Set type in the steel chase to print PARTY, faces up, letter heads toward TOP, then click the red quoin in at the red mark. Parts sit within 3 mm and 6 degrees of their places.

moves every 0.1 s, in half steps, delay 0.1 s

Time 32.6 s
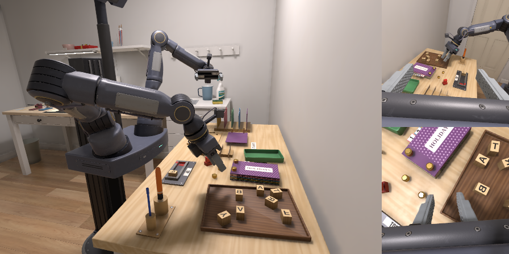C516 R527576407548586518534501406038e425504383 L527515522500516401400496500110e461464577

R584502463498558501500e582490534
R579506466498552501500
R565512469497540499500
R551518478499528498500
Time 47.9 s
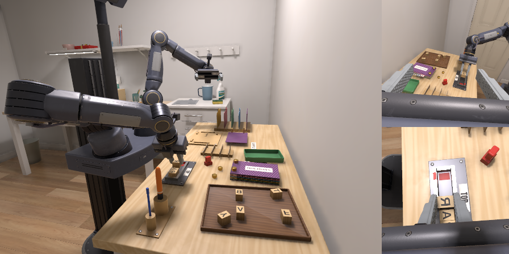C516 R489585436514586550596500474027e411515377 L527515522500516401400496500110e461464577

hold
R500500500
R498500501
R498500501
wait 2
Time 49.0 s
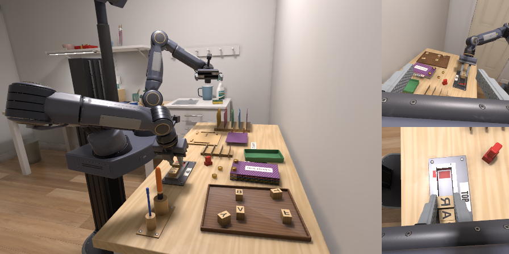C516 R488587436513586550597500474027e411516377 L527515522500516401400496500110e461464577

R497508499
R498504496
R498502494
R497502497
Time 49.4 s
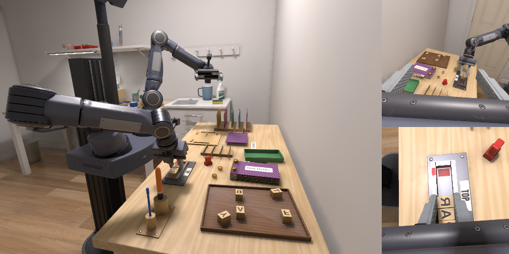C516 R488589435513586550597500474027e411517377 L527515522500516401400496500110e461464577

R497504497
hold
hold
hold
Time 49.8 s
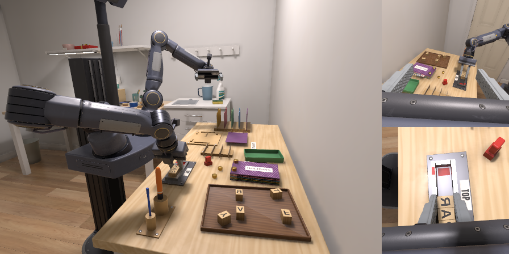C516 R488589435513585550597500474027e411518376 L527515523500516401400496500110e461464577

R498498501500500500500
hold
hold
hold
R498500501500500500511
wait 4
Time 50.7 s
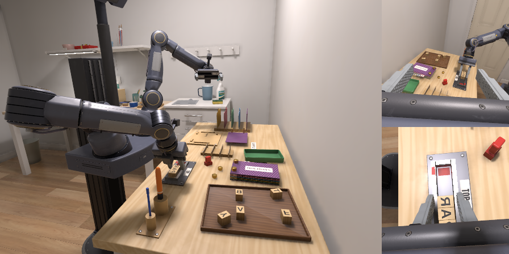C516 R488589435513585551597500474038e411518376 L527515522500516401400496500110e461464577

hold
R498492501
R499478498
R504464494497506499500
R517452488497520499500
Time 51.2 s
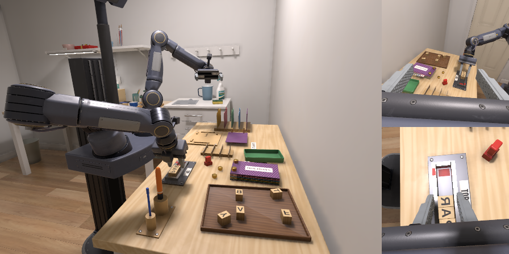C516 R488586435514585550596500473038e410517377 L527515522500516401400496500110e461464577

R530452483500536500500
R542464475500548500500
R550476470500558500500
R552488469502560499500
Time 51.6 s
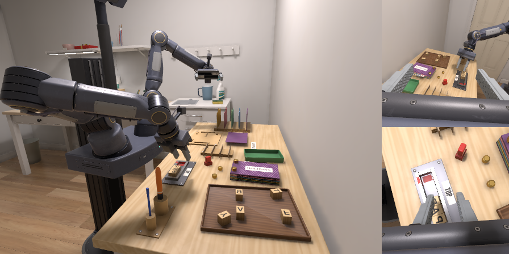C516 R496578430527586543584500446038e408508380 L527515522500516401400496500110e461464577

R554492468500560500500
R556494469500560500500
R556496469499560498500
R554498468499560498500
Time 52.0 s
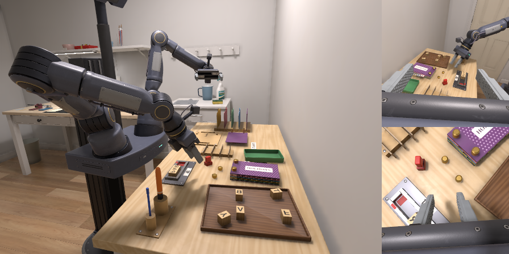C516 R508576423544586527552501415038e412497386 L527515522500516401400496500110e461464577

R554498468500562500500
R552498469500560500500
R554496468499562498500
R554498468500562500500
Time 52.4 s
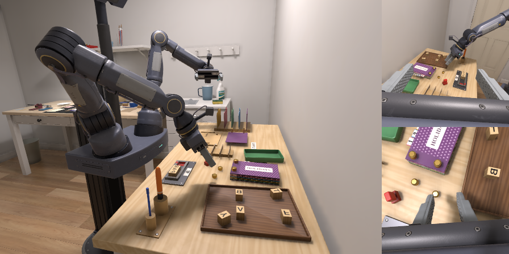C516 R521577416551586505509500400038e424486396 L527515523500516401400496500110e461464577

R554498468500562500500
R553498466498560501500
R553498466498560501500
R553500466500562500500
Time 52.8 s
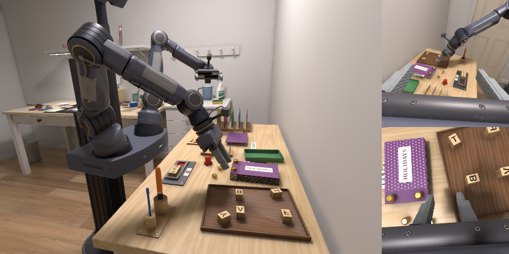C516 R533576408548586481464500407038e439483405 L527515523500516401400496500110e461464577

R554500468500562500500
R552498469500562500500
R552500469499560498500
R554500468499560498500
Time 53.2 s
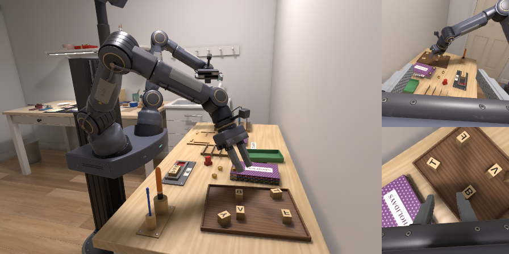C516 R545576401534586462425500433038e455488411 L527515523500516401400496500110e460464577

R554502468500560500500
R552504469500558500500
R548506470498550501500
R545510474497538499500
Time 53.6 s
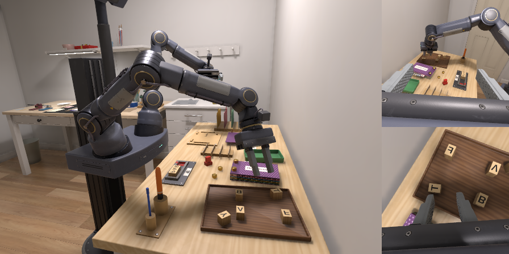C516 R557577394514586451404500472038e472500418 L527515523500516401400496500110e460464577

R536514478499526498500
R518518486
R506516493
R499508498499500498500
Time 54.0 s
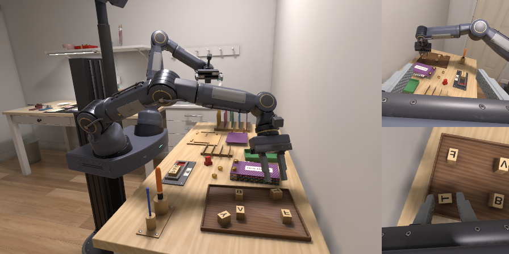C516 R564581391506586449401500487038e483514424 L527515523500516401400496500110e460464577

hold
hold
R499508498
R499518498
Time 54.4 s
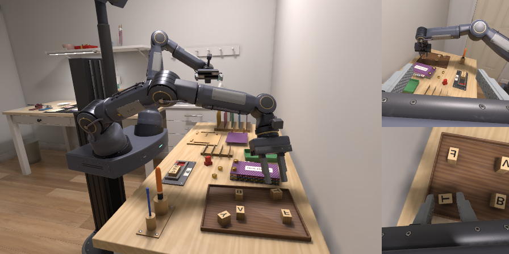C516 R564582391506586449401500488038e483515424 L527515523500516401400496500110e460464577

R499526498
R499528498
R497524499
R498516501
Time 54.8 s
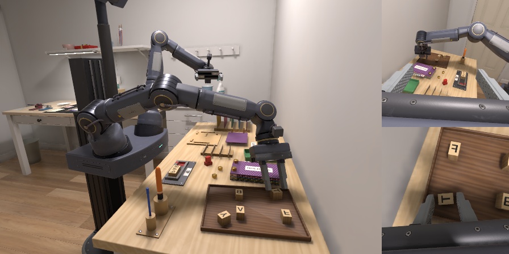C516 R564588390506586449401500488038e484518424 L527515523500516401400496500110e460464577

R498508501
hold
hold
R497498499500500500486
hold
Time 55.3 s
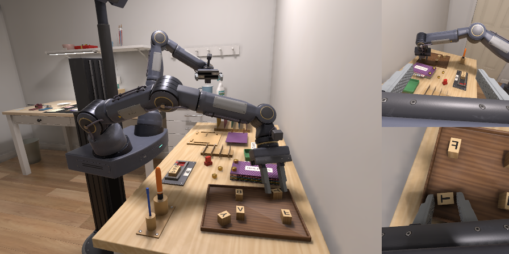C516 R564590390506586449401500488038e484519424 L527515523500516401400496500110e460464577

R498498501
hold
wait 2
R497498499500500500496
hold
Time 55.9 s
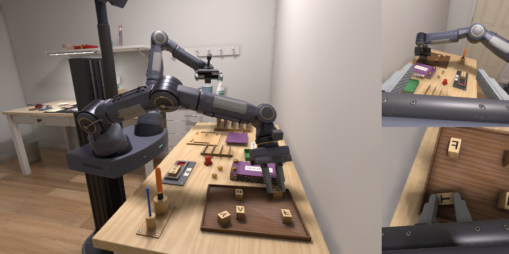C516 R564590390506586449401500488027e485519424 L527515523500516401400496500110e460464577

hold
R498482501
R494464502
R482448510500502500500
R468444521500504500500
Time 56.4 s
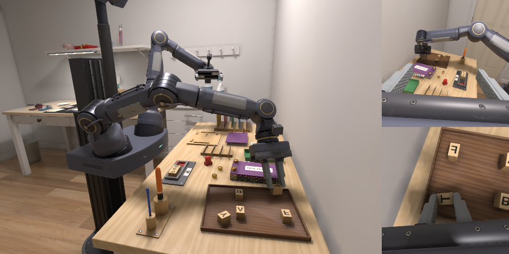C516 R563585391506586449401500488027e484517424 L527515523500516401400496500110e460464577

R442454538500508500500
R419472550500512500500
R407486558500516500500
R406494560501516502500
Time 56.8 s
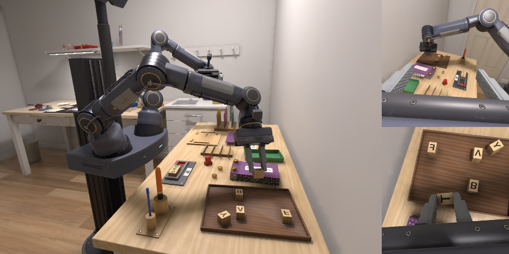C516 R550576400503585448400501494027e476502423 L527515523499516401400496500110e460464577

R406498560501514502500
R404500561501514502500
R404500561503516501500
R405500558503516501500
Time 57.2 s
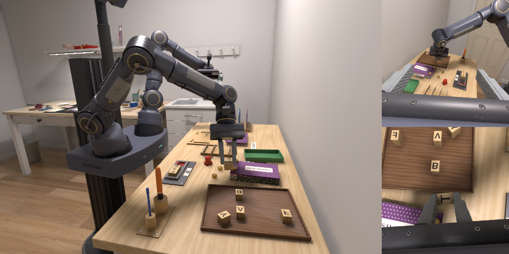C516 R530576413498585448400500505027e466489424 L527515523499516401400496500110e460464577

R406500560500516500500
R406500560500516500500
R406500560501514502500
R408502560501514502500
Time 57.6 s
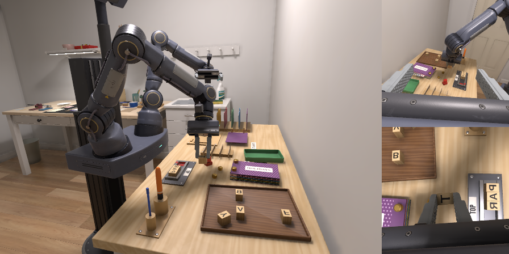C516 R510576426492586449401501516027e459481427 L527515523499516401400496500110e461464577

R414508557501514502500
R424514551501512502500
R445522535500508500500
R466530521
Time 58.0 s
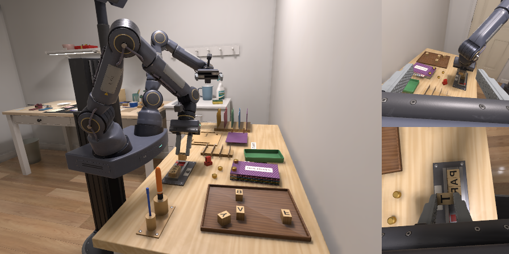C516 R492579437487586450403500525027e454476430 L527515523499516401400496500110e461464577

R484528509
R494520502
R498514501
R498510501
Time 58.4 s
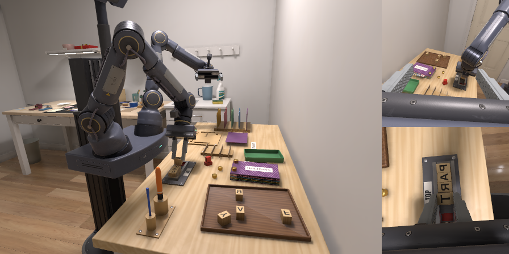C516 R489584439487586450403500526027e457477432 L527515523500516401400496500110e461464577

R498506501
hold
R499500498
hold
hold
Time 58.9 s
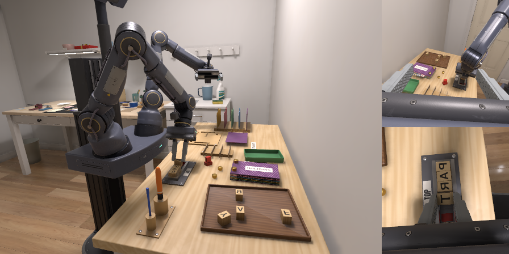C516 R489586439487586450403500526027e458478432 L527515523500516401400496500110e461464577

hold
R498502501
R497504499
R497506499
R497510497
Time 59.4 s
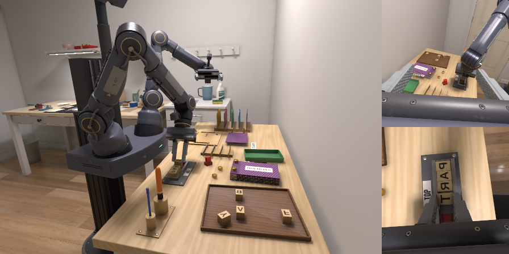C516 R489586439487586450403500526027e458478432 L527515523500516401400496500110e461464577

R497510497
R497510497
R497508497
R498504494
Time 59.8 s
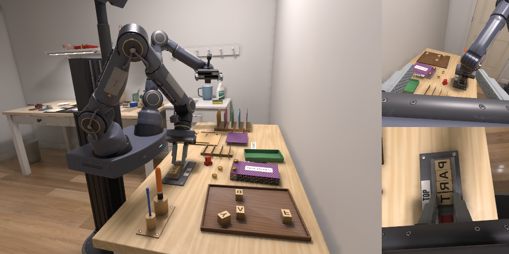C516 R489589439487586450403500526027e460479432 L527515523500516401400496500110e461464577

R498502494
R497502497
R497502499
hold
